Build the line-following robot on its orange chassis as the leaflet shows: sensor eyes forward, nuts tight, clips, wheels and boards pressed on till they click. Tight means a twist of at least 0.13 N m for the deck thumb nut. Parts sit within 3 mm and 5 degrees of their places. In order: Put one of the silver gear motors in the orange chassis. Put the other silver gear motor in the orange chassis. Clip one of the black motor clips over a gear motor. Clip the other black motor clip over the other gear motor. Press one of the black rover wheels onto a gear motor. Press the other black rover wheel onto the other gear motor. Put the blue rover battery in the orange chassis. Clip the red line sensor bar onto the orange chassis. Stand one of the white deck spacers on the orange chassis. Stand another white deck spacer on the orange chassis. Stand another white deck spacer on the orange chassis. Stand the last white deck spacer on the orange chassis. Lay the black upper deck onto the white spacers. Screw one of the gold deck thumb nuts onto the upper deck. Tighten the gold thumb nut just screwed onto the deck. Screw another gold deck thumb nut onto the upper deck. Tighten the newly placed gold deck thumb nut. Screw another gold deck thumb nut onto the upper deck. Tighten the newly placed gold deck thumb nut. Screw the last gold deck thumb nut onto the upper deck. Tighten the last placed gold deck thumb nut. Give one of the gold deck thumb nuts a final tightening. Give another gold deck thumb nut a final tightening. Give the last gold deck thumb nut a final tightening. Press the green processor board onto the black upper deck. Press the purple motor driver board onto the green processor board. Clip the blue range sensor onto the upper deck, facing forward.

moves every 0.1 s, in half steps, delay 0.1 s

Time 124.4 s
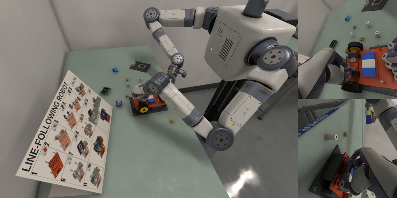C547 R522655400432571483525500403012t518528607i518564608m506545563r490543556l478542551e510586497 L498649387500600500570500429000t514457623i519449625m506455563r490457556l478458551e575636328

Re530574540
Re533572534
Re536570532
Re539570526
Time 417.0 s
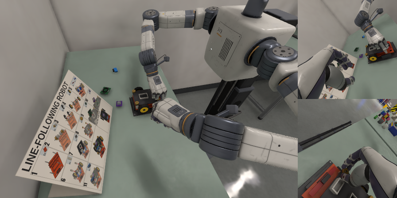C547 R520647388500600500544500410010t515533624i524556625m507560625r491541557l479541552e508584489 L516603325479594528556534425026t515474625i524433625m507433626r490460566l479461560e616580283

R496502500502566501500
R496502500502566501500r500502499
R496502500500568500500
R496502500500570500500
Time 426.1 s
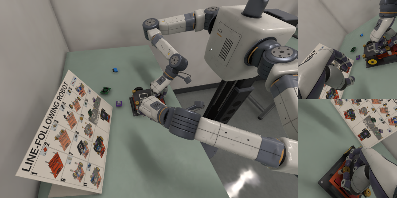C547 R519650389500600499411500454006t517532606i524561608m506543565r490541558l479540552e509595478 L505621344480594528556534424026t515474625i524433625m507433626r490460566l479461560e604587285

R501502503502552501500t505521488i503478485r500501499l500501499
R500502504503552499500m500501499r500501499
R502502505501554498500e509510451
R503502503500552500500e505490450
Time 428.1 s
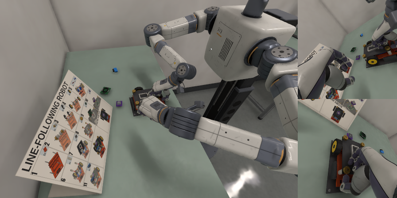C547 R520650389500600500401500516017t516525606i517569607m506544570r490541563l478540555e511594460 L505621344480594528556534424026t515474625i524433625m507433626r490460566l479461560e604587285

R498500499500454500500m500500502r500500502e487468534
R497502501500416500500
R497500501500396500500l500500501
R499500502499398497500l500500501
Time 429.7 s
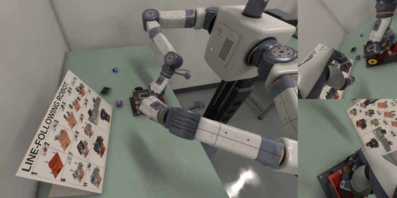C547 R519650389500600500430500429009t517530607i518564608m506544574r490540566l479539559e507583483 L505621344480594528556534424026t515474625i524433625m507433626r490460566l479461560e604587285

Rt500497500i501495500
Rt501503498i501495498r500500499
Rt501512494i502488493m500500497r500500497l500501498
Rt502520490i503482488l501500497
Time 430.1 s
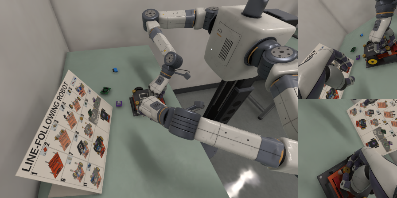C547 R519650389500600500430500429007t518530606i519560608m506544574r490540566l479539559e507583483 L505621344480594528556534424026t515474625i524433625m507433626r490460566l479461560e604587285

Rt502520489i504481487m500500497r500500497l501501497
R502500501500514500500t502522488i504479486m500500497r500500497l501501498
R502500501500534500500m500500497l501501498
R502502501500548500500m500500497r500500497l500500498e499514462
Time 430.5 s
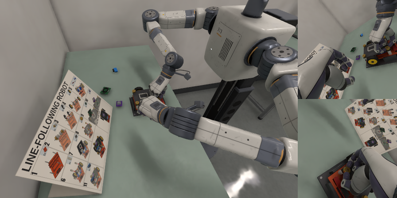C547 R519650389500600500425500434006t517532606i518561608m506544570r490541562l479540556e507584482 L505621344480594528556534424026t515474625i524433625m507433626r490460566l479461560e604587285

R502502501500552500500t504521487i504478485m500500497l500500498
R501502503500554500500m500500497r500501497l500500498
R501502503500554500500
R501502503500554500500t507521487m500500497r500501497l500501498
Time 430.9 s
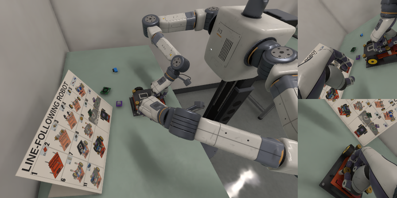C547 R519650388500600500406500465005t514532607i519561609m506544566r490541559l479540553e508587474 L505621343480594528556534425026t515474625i524433625m507433626r490460566l479461560e604587285

R501502503502554501500
R503502503502556501500e510520452
R503502503502556501500m500501499r500501499l500501499e510512452
R503502503500542500500
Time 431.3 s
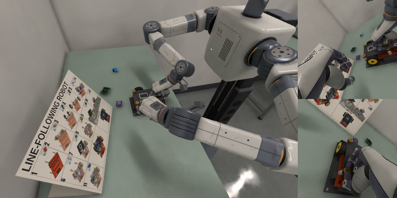C547 R519650388500600500400500503005t513532607i519561609m506544563r490542557l478541551e509592464 L505621343480594528556534424026t515474625i524433625m507433626r490460566l479461560e604587285

R503502503500520500500e504500482
hold
hold
hold
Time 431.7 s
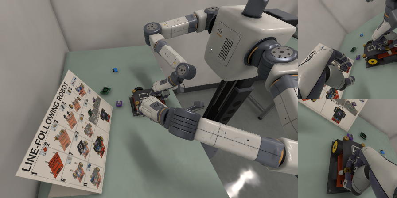C547 R519650388500600500401500515005t512533607i519561609m506545563r490542556l478542551e510593460 L505621343480594528556534425026t515474625i524433625m507433626r490460566l479461560e604587285

Rt507515492i502483490
Rt502505498i500495498
Rt500499500i500501500
Rt500496500i500503500
Rt500494500i500506499m500500501r500500501
Rt502492500i499508499m500499505r500498503l500499501
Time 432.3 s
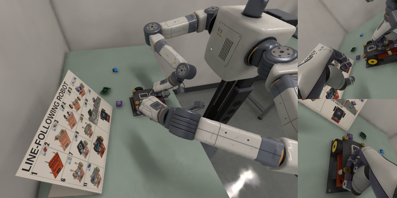C547 R520650389500600500401500516009t512530607i519563609m506545563r490542556l478542551e510593460 L505621344480594528556534424026t515474625i524433625m507433626r490460566l479461560e604587285

Rt503496500i498506499m500500506r500498506l501498505
Rt503499500i498502500m500500506r500499504l500498504
Rt503501500m500500506r500500503l501498506
Ri500499500m500499505r500500502
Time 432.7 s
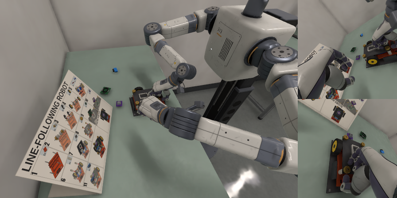C547 R520650389500600500401500516017t515525607i517570608m506544570r490540561l478540555e510593460 L505621344480594528556534424026t515474625i524433625m507433626r490460566l479461560e604587285

Rl501500504
Rr500500502l500500502
Rm500500501r500500502
Rr500500502
R494484499500496500500r500500502e495476502
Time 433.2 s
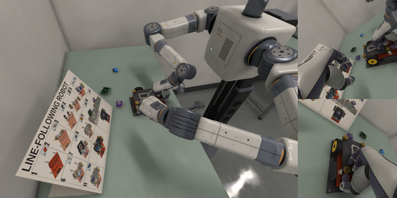C547 R520650389500600500401500516015t517526607i517569608m506543574r490540564l479539559e510593460 L505621344480594528556534424026t515474625i524433625m507433626r490460566l479461560e604587285

R485462495500486500500e489440506
R468456492500464500500e486430527
R453470488501440498500e486460562
R445486486501424498500
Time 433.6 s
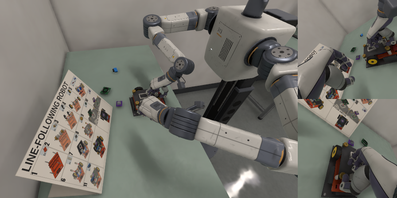C547 R515644388500600500400500499015t517526607i517569608m506543574r490540566l479539559e508584462 L505621343480594528556534425026t515474625i524433625m507433626r490460566l479461560e604587285

R447496487498420499500
R448498488497418501500
R451500487498418499500e500482570
R449502486500418500500e501476553 L501500498
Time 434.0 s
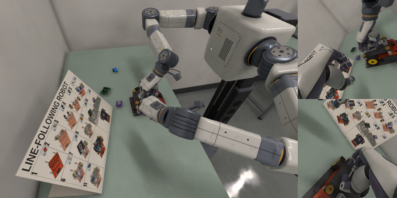C547 R505643385500600501417500445015t517526607i517569608m506543574r490540566l479539559e507580477 L505621344480594528556534424026t515474625i524433625m507433626r490460566l479461560e604587285

R447504487498420499500
R447508487498430499500
R451516487498444499500
R465518491497464501500
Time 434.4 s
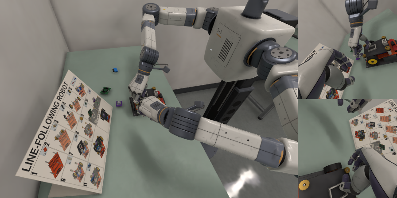C547 R494644382500600501456501410015t517526607i517569608m506543574r490540566l479539559e507576484 L505621343480594528556534425026t515474625i524433625m507433626r490460566l479461560e604588285

R483510495
R496502498498496499500
R500500500
hold
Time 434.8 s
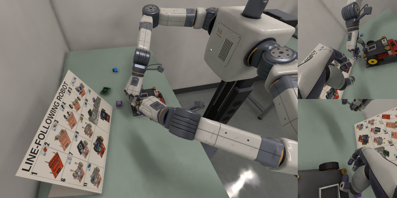C547 R491646381500600500467500406016t517526607i517569608m506543574r490540566l479539559e507578484 L505621343480594528556534424026t515474625i524433625m507433626r490460566l479461560e604588285

hold
R500510500
R502518501e500502496
R502522501
R500516500
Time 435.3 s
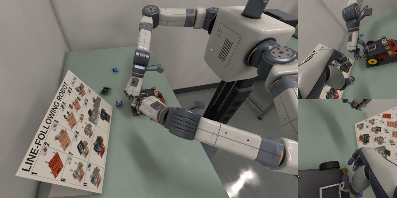C547 R491648381500600500467500406016t517526607i517569608m506543574r490540566l479539559e507578484 L505621343480594528556534424026t515474625i524433625m507433626r490460566l479461560e604587285

R500514500
R500508500
hold
hold
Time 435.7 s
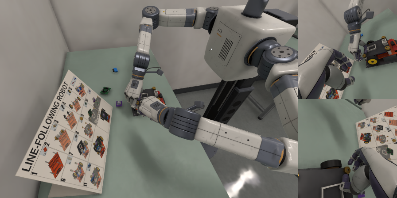C547 R491650381500600500467500406016t517526607i517569608m506543574r490540566l479539559e507580483 L505621343480594528556534424026t515474625i524433625m507433626r490460566l479461560e604587285

hold
Rt500505500i500495500
hold
Ri500495500
Ri501495500
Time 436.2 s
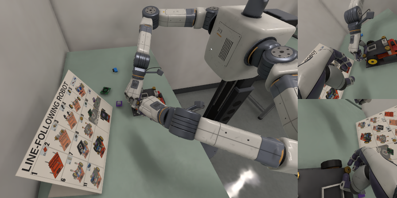C547 R491650381500600500467500406011t517529607i517565608m506543574r490540566l479539559e507580483 L505621343480594528556534424026t515474625i524433625m507433626r490460566l479461560e604587285

Ri501495500
Rt501502500i501494500
Rt500501499i500496498
Rt501510495i502489493m500500497r500500498l500501498
Rt502518490i504482488r500500497l501500497
Rt502520488i504480486m500500497l501500497
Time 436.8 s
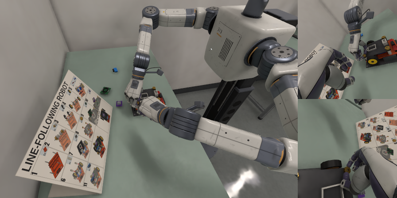C547 R491650381500600500467500406006t517531606i518561608m506543574r490540566l479539559e507580483 L505621343480594528556534425026t515474625i524433625m507433626r490460566l479461560e604587285

R501500503500512500500t503521488i505478486m500500497r500500497l501501497
R501500503500532500500t503522488m500500497r500500497l500500498
R501500503500546500500m500500497l500500498
R501500503500550500500t504521487m500500497r499500497l500500498
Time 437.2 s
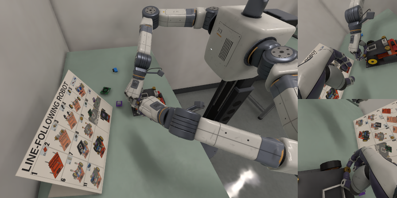C547 R491650381500600500458500409005t516532607i518561609m506543569r491540561l479540555e507580483 L505621343480594528556534425026t515474625i524433625m507433626r490460566l479461560e604587285

R501502503499552502500
R500500504499554502500i505478485m500500497r500501497l500501498
R502500505500554500500e500506471
R503500503502554501500
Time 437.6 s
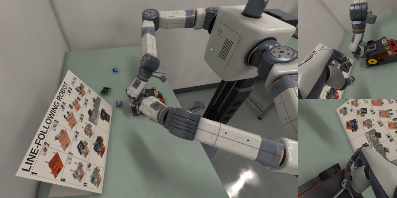C547 R491650381500600499428499430005t515532607i518561609m506543566r490540559l479540553e507583480 L505621343480594528556534425026t515474625i524433625m507433626r490460566l479461560e604587285

R503500503502554501500t506521487m500501498r500501499l500501499
R505500504500554500500
R505500504500554500500
R505502504501554498500m500501499r499501499l500501499e504508456
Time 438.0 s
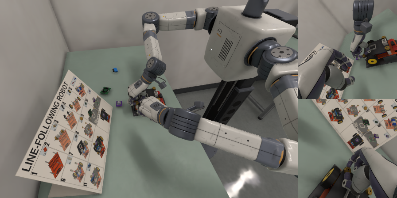C547 R491650381500600499408499461005t514533607i518561609m506544564r490542557l478541552e507584473 L505621343480594528556534425026t515474625i524433625m507433626r490460566l479461560e604587285

R505500504503542499500
R505500504502524501500
hold
hold
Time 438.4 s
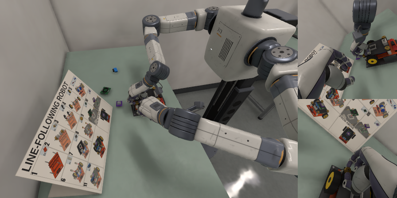C547 R491650381500600500401500487006t513533607i518561609m506545563r490542556l478542551e508586467 L505621343480594528556534425026t515474625i524433625m507433626r490460566l479461560e604587285

Rt506517491i503482489
Rt502506497i501493497
Rt499499500i499501500
Rt499496500i498503500
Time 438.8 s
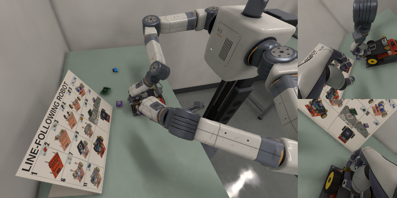C547 R491650381499600500401499488006t514533607i520561609m506545563r490542556l478542551e508586466 L505621343480594528556534424026t515474625i524433625m507433626r490460566l479461560e604587285

Rt499494500i499505499
Rt502492500i499508498m500499505r500500503l500498503
Rt503496500m500498507r500499504l501497505
Rt503498500i499503499m500498507r500498507l500499503
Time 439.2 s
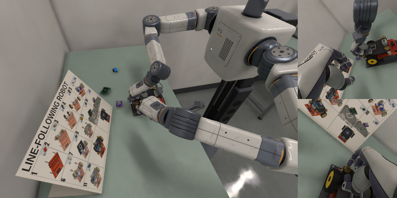C547 R491650382500600500401500489014t513527606i518567608m506545564r490542557l478542551e508586466 L505621344480594528556534424026t515474625i524433625m507433626r490460566l479461560e604587285

R500500500t502500500i500499500m500500506r500500504l501499505
Rm500500505r500500503
R499500502500492500500t501500500r500500502l501499504
R498500499500458500500r500500502
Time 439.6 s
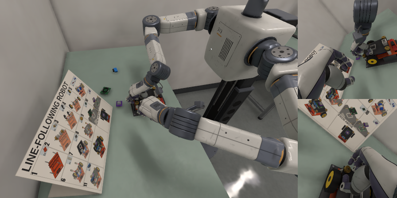C547 R491650382500600500401500489016t516525607i517569608m506543572r490541563l479539557e508586466 L505621343480594528556534424026t515474625i524433625m507433626r490460566l479461560e604587285

R498500499501418498500r500500502e494486563
R498500499501396498500e494476576
R497500501498396499500r500499501
R499498497498414499500
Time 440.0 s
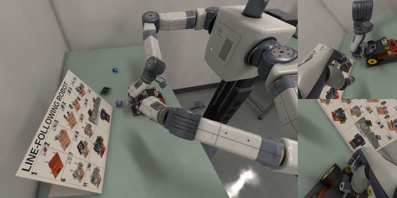C547 R491651382500600501417501444016t517525607i517569608m506543574r490541565l479539559e507583477 L505621343480594528556534425026t515474625i524433625m507433626r490460566l479461560e604587285

R499498497498436499500e500480524
R499498497498464499500
hold
hold
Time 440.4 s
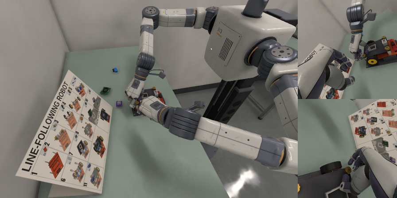C547 R491650381500600501452501412016t517525607i517569608m506543574r490540566l479539559e507579482 L505621343479594528556534424026t515474625i524433625m507433626r490460566l479461560e604587285

R500500500
hold
Rt500505500i500495500
hold
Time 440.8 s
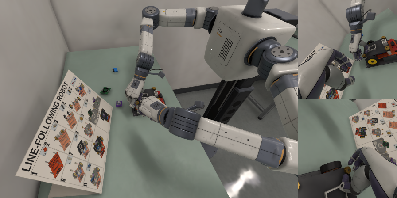C547 R491650381500600500452500412016t517525607i517569608m506543574r490540566l479539559e507580483 L505621343480594528556534424026t515474625i524433625m507433626r490460566l479461560e604587285

Ri501495500
Ri501495500
Ri501495500
Rt500502500i500495500
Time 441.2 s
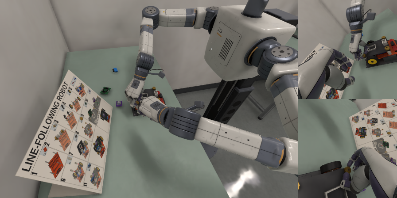C547 R491650381500600500452500412008t517530607i518562608m506543574r490540566l479539559e507580483 L505621343480594528556534424026t515474625i524433625m507433626r490460566l479461560e604587285

Rt501503500i500500499
Rt501500499i500499499
Rt501507496i502491495m500500499r500500499l500500499
Rt502515492i504483491m500500497r500500497l500500497
Rt502520489i504478486l501500497
Rm500500497r500500497
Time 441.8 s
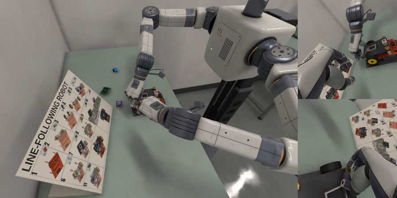C547 R491650381500600500452501412006t517532606i518561608m506543572r490540564l478539558e507580483 L505621343480594528556534424026t515474625i524433625m507433626r490460566l479461560e604587285

R501502503500512500500t503521488i505478485m500500497r500500497l501501497
R501502503500532500500t502521488m500500497
R502502501500546500500m500500497r500500497
R501502503499554502500m500500497r500501497l500500498
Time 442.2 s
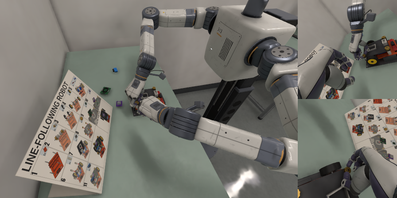C547 R491650381500600500440500420005t516532606i519561609m506543568r490540561l479540554e507580482 L505621343480594528556534425026t515474625i524433625m507433626r490460566l479461560e604587285

R500502504499556502500e500510476
R500502504500556500500t507521488m500500497r500501498l500501498
R499502506500556500500
R499502508502556501500m500501498r500501498
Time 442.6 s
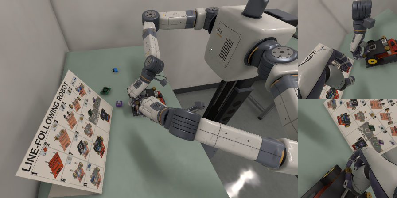C547 R491650381500600499415500447005t511533606i519561609m506543565r490541558l479540552e507583477 L505621343480594528556534425026t515474625i524433625m507433626r490460566l479461560e604587285

R499502508502556501500e503506460
R500502511503558499500m500501499r500501499l500501499
R499502513502546501500
hold
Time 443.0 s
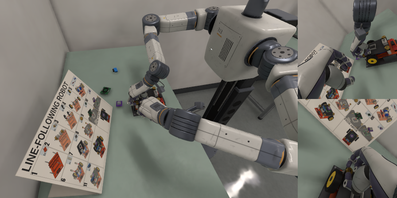C547 R491650380500600500402500482004t512534606i519560609m506544563r490542556l478541551e508585468 L505621343480594528556535425026t515474625i524433625m507433626r490460566l479461560e604587285

R500502515500508500500
Rt510520488r499501499
hold
Rt508515492i502483489
Rt502505498i500494497r501500500
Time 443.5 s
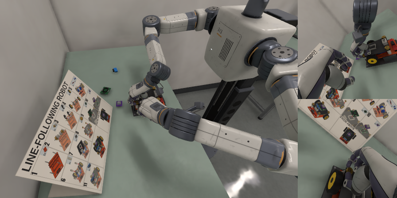C547 R491650380500600499401500487004t513534606i520561609m506545563r490543556l478542551e508586466 L505621343480594528556535425026t515474625i524433625m507433626r490460566l479461560e604587285

Rt500499500i500501500
Rt499496501i499503500
Rt499494502i500505500
Rt501491501i499509499m500499505r499500503l500498504
Rt503494500i498508499m500500506r499499504l500499503
Rt504497499i497505499m500500506r500498507l500498506
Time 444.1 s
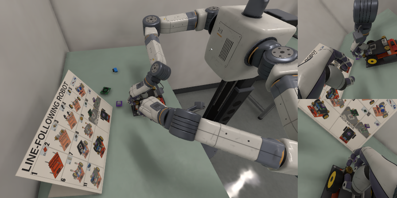C547 R492650381500600500401500488012t512528607i520566608m506544564r491543557l478541552e508586466 L505621343480594528556535425026t515474625i524433625m507433626r490460566l479461560e604587285

Ri498500500m500500506r500499504l500500503
Ri499498500m500499505r500501503l500500503
Rt501500500r500500502
Rl501500502
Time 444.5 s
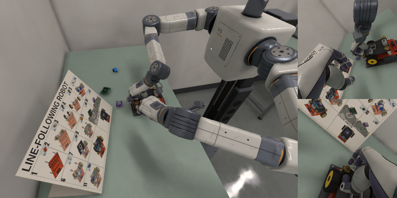C547 R491650382500600500401500488017t516525606i517570608m506544573r490541563l478540557e508586467 L505621343480594528556534424026t515474625i524433625m507433626r490460566l479461560e604587285

hold
Rr500500502
R498492510500492500500r500500502l500499501
R493476525500478500500r500499501
